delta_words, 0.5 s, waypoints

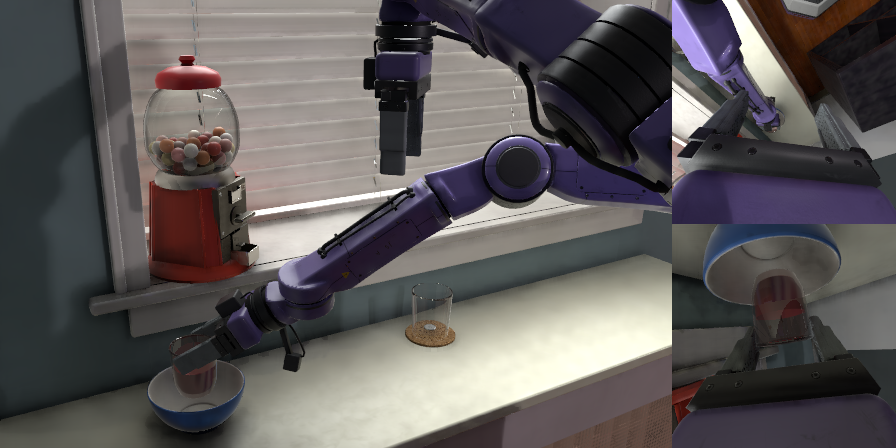R -218 496 869, -84 53 8, -10 0 -100, 70. L 80 171 768, 0 100 0, -29 0 -96, 94. Camera 1273, 0 32 95, 100 0 0

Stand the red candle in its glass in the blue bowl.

R down 52 tipaway 0 close 6 L right 0
